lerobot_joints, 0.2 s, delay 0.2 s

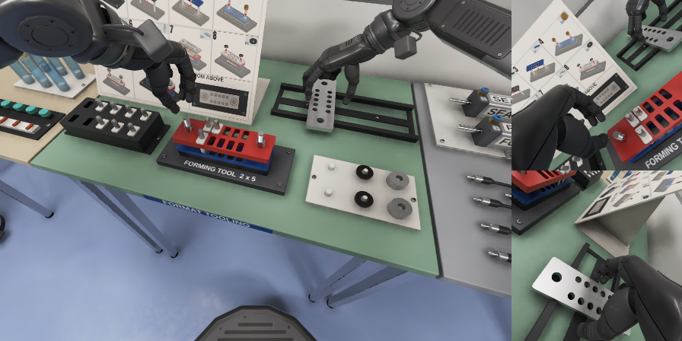R joints 107 37 -96 65 124 -66 -51, 627 -174 42, 0 0 -100, 28 96 0, 72, tips 15 3 124, 24 90 125, 6 90 125, -10 40 66, -22 39 60. L joints 115 50 -85 117 76 -72 47, 506 133 125, 6 -2 -100, -91 40 -6, 17, tips 15 -31 125, 23 -62 126, 7 -64 125, -9 -40 65, -22 -40 58. Torso joints 176. Camera 160 -1 396, 58 0 -82, 0 -100 0
{"right_j1.pos": 107.2, "right_j2.pos": 36.5, "right_j3.pos": -95.5, "right_j4.pos": 64.6, "right_j5.pos": 124.0, "right_j6.pos": -66.3, "right_j7.pos": -51.4, "right_grip.pos": 75, "right_thumb_x.pos": 15.0, "right_thumb_y.pos": 3.1, "right_thumb_z.pos": 124.4, "right_index_x.pos": 23.9, "right_index_y.pos": 90.1, "right_index_z.pos": 125.4, "right_middle_x.pos": 6.5, "right_middle_y.pos": 89.9, "right_middle_z.pos": 125.4, "right_ring_x.pos": -10.1, "right_ring_y.pos": 40.3, "right_ring_z.pos": 65.8, "right_little_x.pos": -21.6, "right_little_y.pos": 38.7, "right_little_z.pos": 59.6, "left_j1.pos": 114.5, "left_j2.pos": 50.2, "left_j3.pos": -84.5, "left_j4.pos": 117.1, "left_j5.pos": 76.5, "left_j6.pos": -71.9, "left_j7.pos": 47.2, "left_grip.pos": 18, "left_thumb_x.pos": 14.5, "left_thumb_y.pos": -30.8, "left_thumb_z.pos": 124.8, "left_index_x.pos": 23.4, "left_index_y.pos": -62.5, "left_index_z.pos": 125.6, "left_middle_x.pos": 6.6, "left_middle_y.pos": -63.7, "left_middle_z.pos": 125.3, "left_ring_x.pos": -9.4, "left_ring_y.pos": -40.1, "left_ring_z.pos": 64.5, "left_little_x.pos": -21.6, "left_little_y.pos": -40.0, "left_little_z.pos": 57.6, "t1.pos": 175.7}

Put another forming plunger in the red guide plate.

{"right_j1.pos": 107.3, "right_j2.pos": 36.5, "right_j3.pos": -95.5, "right_j4.pos": 64.5, "right_j5.pos": 124.0, "right_j6.pos": -66.3, "right_j7.pos": -51.4, "right_grip.pos": 75, "right_thumb_x.pos": 14.9, "right_thumb_y.pos": 2.8, "right_thumb_z.pos": 124.5, "right_index_x.pos": 23.8, "right_index_y.pos": 89.9, "right_index_z.pos": 125.4, "right_middle_x.pos": 6.5, "right_middle_y.pos": 90.0, "right_middle_z.pos": 125.4, "right_ring_x.pos": -10.1, "right_ring_y.pos": 40.4, "right_ring_z.pos": 65.9, "right_little_x.pos": -21.3, "right_little_y.pos": 38.7, "right_little_z.pos": 59.5, "left_j1.pos": 110.1, "left_j2.pos": 61.5, "left_j3.pos": -83.4, "left_j4.pos": 108.3, "left_j5.pos": 84.3, "left_j6.pos": -64.9, "left_j7.pos": 22.7, "left_grip.pos": 18, "left_thumb_x.pos": 14.6, "left_thumb_y.pos": -30.3, "left_thumb_z.pos": 124.3, "left_index_x.pos": 23.5, "left_index_y.pos": -63.3, "left_index_z.pos": 125.8, "left_middle_x.pos": 6.6, "left_middle_y.pos": -63.2, "left_middle_z.pos": 125.2, "left_ring_x.pos": -9.5, "left_ring_y.pos": -40.2, "left_ring_z.pos": 64.6, "left_little_x.pos": -20.6, "left_little_y.pos": -39.0, "left_little_z.pos": 59.2, "t1.pos": 175.7}
